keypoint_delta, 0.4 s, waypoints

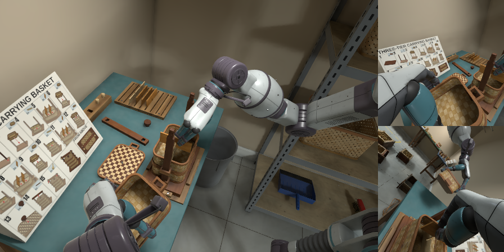R 70 606 561, -35 94 2, -47 -16 -87, 0, tips 22 49 153, 25 68 155, 9 56 79. L -61 581 302, 32 88 35, 74 -1 -67, 119, tips 23 25 147, 30 -116 154, 5 -115 154. Base. Camera 795, 10 69 71, 99 -15 0

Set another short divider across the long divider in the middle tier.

R502512500497500501497499500t502507498i501491497m500500500 L500499500489501510511500491t498495502i500504500m500510499 B500500500
